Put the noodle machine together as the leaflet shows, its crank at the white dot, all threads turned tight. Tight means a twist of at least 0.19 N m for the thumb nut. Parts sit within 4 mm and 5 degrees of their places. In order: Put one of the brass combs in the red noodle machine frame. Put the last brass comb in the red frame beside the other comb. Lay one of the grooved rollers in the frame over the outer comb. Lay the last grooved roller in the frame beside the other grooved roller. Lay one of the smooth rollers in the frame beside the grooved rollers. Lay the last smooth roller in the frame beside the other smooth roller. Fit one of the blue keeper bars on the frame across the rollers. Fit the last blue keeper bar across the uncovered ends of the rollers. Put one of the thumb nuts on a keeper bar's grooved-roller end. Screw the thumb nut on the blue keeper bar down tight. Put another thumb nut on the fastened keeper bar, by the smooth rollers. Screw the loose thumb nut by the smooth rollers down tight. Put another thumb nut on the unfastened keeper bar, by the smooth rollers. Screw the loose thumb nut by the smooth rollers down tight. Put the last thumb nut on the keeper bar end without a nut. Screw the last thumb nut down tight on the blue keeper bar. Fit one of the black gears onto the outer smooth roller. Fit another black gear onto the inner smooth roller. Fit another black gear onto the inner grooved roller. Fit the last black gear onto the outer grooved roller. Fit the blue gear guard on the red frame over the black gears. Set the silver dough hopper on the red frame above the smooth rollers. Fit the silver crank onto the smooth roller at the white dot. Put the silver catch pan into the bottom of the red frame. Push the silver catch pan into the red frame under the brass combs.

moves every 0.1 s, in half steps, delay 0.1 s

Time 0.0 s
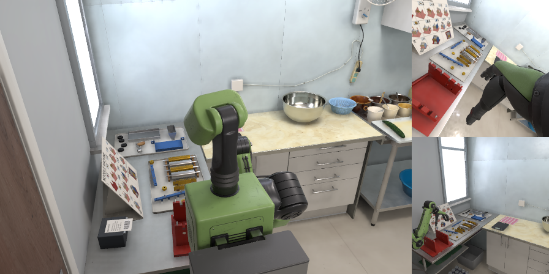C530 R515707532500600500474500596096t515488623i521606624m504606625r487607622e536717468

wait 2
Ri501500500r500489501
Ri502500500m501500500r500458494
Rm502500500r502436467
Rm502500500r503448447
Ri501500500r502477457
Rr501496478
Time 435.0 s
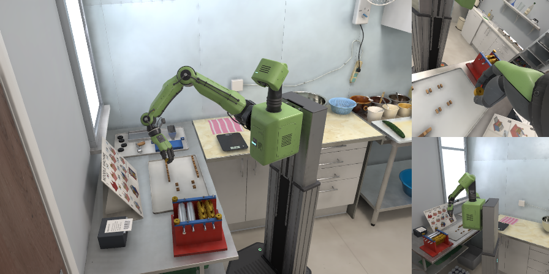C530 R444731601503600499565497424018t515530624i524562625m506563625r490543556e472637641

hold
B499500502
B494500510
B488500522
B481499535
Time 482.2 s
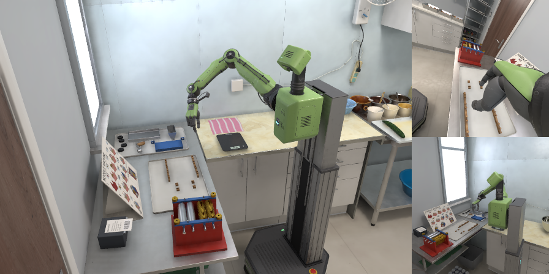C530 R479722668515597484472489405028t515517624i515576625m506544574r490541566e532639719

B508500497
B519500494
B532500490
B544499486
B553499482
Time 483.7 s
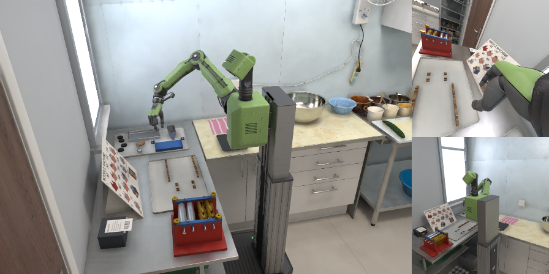C530 R424722672513597482458489410028t515517624i515576625m506544574r490541566e485639715

hold
hold
hold
R496502498
hold
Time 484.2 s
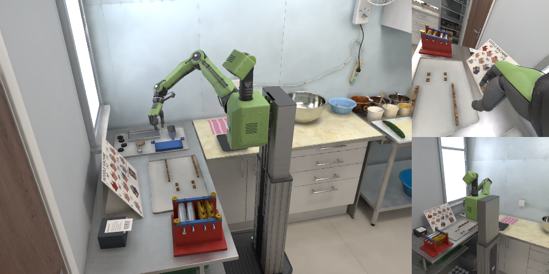C530 R425722672513597482458489410028t515517624i515576625m506544574r490541566e485639715

hold
hold
hold
hold
R500504500
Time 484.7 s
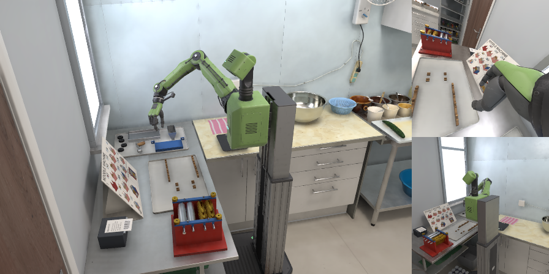C530 R425722672513597482458489410028t515517624i515576625m506544574r490541566e485639715

R500512500e500512500
R501524499e500526500
R499536499e500536500
R499544499e500542500
R500554500e499548501
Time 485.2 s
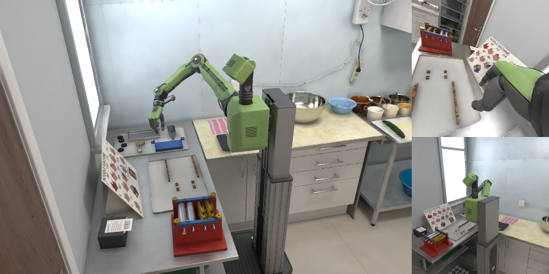C530 R425730672513598482458489410028t515517624i515576625m506544574r490541566e485647715

R500554500e499548501
R500550500e499546501
R499546499e500544500
R499546499e500544500
R499544499e500544500
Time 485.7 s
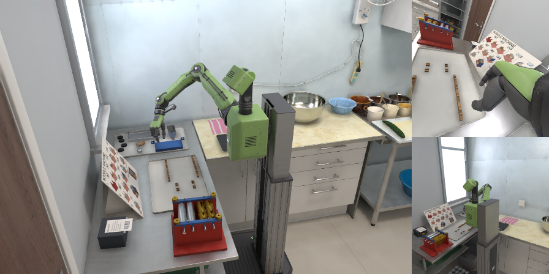C530 R425744672513598482458489410028t515517624i515576625m506544574r490541566e485660715

R499544499e500544500
R499546499e500544500
R499546499e500544500
R499546499e500544500
R497546500e500544500
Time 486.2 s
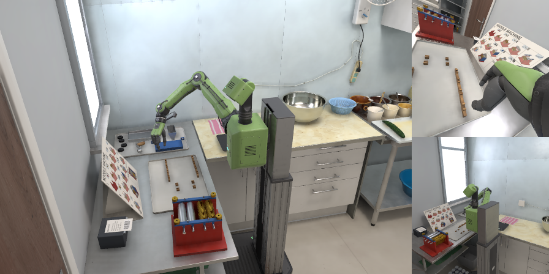C530 R425756672513598482458489410028t515517624i515576625m506544574r490541566e485672715

R497544500e500544500
R499544499e500544500
R499540499e500542500
R499530499e501538499
R500518500e501524499
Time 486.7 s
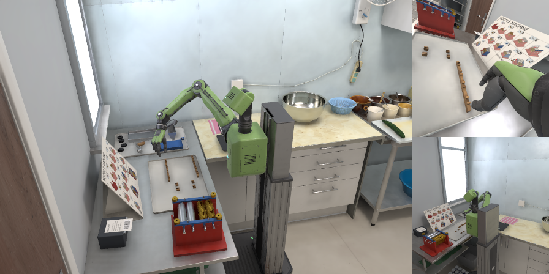C530 R425767672513598482458489410028t515517624i515576625m506544574r490541566e485684715

hold
hold
R483492514497504517500
R461482528492508535500
R443470548488514552500
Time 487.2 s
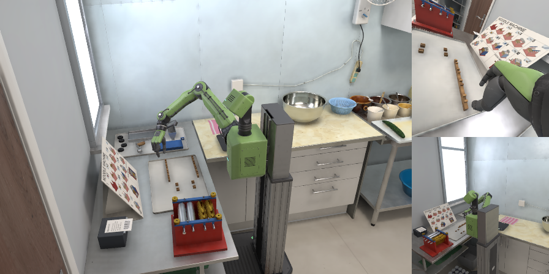C530 R420766675500598479458481411028t515517624i515576625m506544574r490541566e489687719

R433464560487518562500
R428460567489524568500
R427458571492528570500
R430456574495532568500
R432456577496536564500
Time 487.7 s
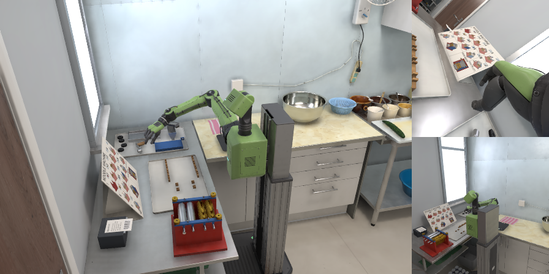C530 R399754693439577478461448424028t515517624i515576625m506544574r490541566e505711733

R432456577499542561500
R435456577501548557500
R435458580503552550500
R435460580501558542500e470628465
R431468578500566533500
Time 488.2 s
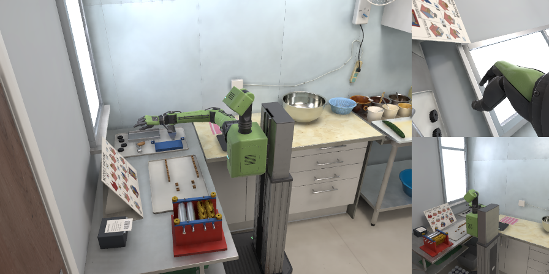C530 R381740716409538515461429441028t515517624i515576625m506544574r490541566e506743730

R422474575501572521500
R416492557503570503500
R413510532502564482500
R415532503506550456500
R423552476511532438500
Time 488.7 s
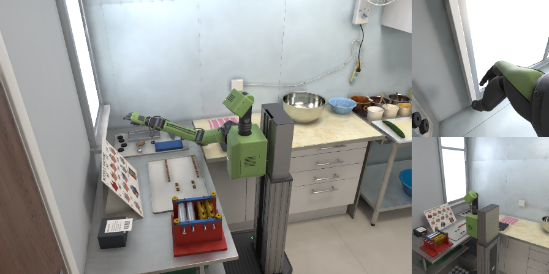C530 R361742730436542564429436470028t515517624i515576625m506544574r490541566e477764703

R442570453517512430500
R461580438519496430500
R475584433518488440500
R484584436514482451500
R492574453511486468500
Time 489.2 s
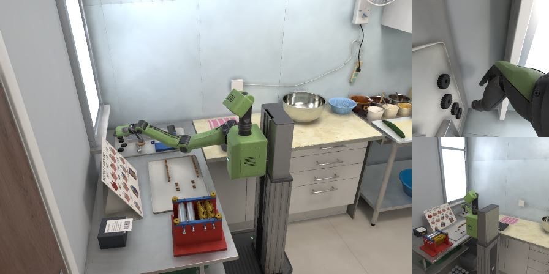C530 R351764715464559572408490462028t515517624i515576625m506544574r490541566e459758682

R497556473505490482500
R499532490503496492500
hold
hold
R500500497
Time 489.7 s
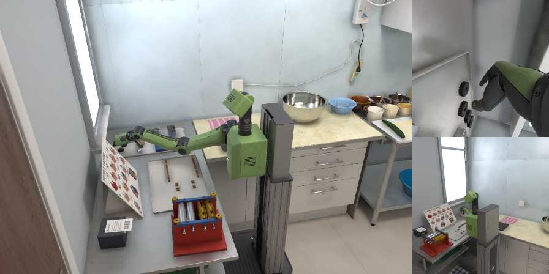C530 R351772712466560572409499458028t515517624i515576625m506544574r490541566e458759679

hold
R499512499497500500500
R499524499
R500530497499500499500
R501532499
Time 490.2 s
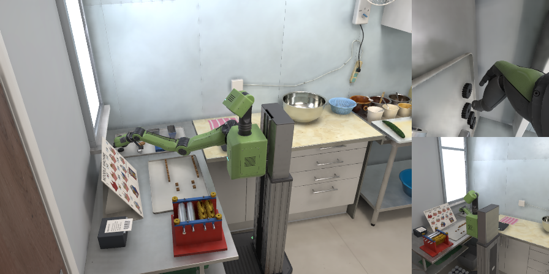C530 R351776711466561572409499458028t515517624i515576625m506544574r490541566e458760679

R500530500
R500526500
R499516499500500500500
hold
hold
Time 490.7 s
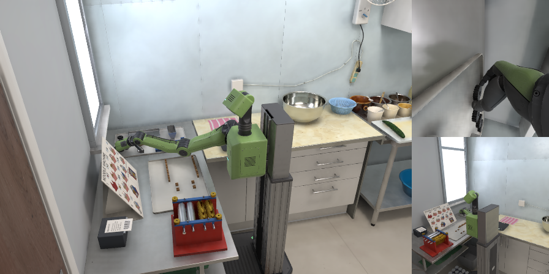C530 R350781711466561571409499458028t515517624i515576625m506544574r490541566e459761678

Rt500503500i500497500
Rt500505500i500495500
Ri500495500
Rt500504500i500495500
Rt501504500i500495500
Rt501499500i500495500
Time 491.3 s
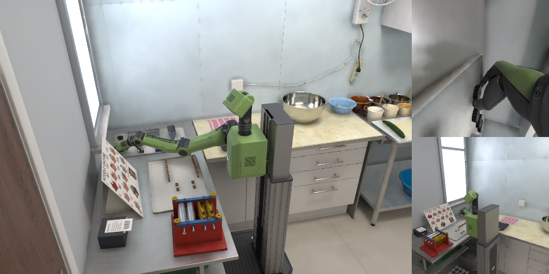C530 R350781711466561571409499458020t515521624i515570625m506544574r490541566e459761678

Rt501500500i500499500
Rt501507498i501493498m500500499
Rt501516497i502486496m500500497r500500497
Rt502522495i503481494
Rt502518496i502485496m500500497r500500497
Rt501511498i501490498m500500497r500500497
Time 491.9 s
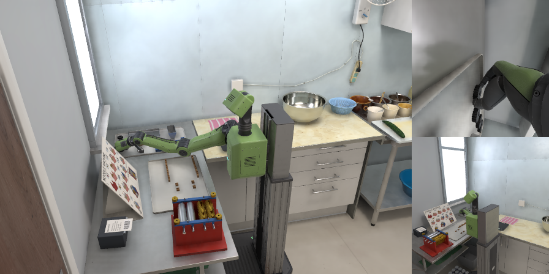C530 R350781711466561571409499458018t515523624i516568625m506544572r490541563e459761678

Rt500508498i500492498m500500497
Rm500500497r500500497
Rm500500497r500501497
Rm500500497
Rt501509499m500500497r500501497
R503500500
Rm500501497r500501498
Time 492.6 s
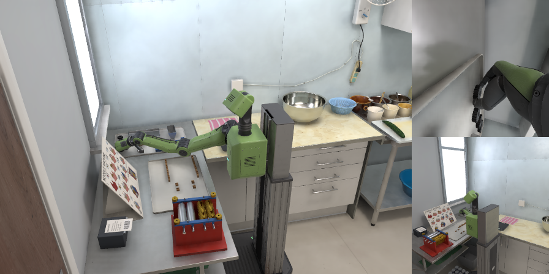C530 R350782711466561571409499458018t515523624i515568625m506544565r490542557e459761678

hold
hold
R500482500
R501466501
R500454500t501510498i502490498
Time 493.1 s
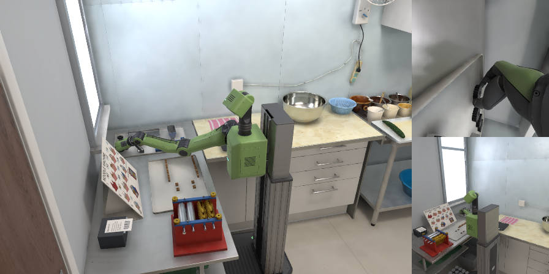C530 R351779711466561571409499458019t515523624i515568625m506545563r490543556e459760679

R500452500501500501500t500509498i501491498
R500454500t500511498i501489498
R500460500t500513497i501487497
R500476500t501515496i502485496
R500490500t502517496i503484495
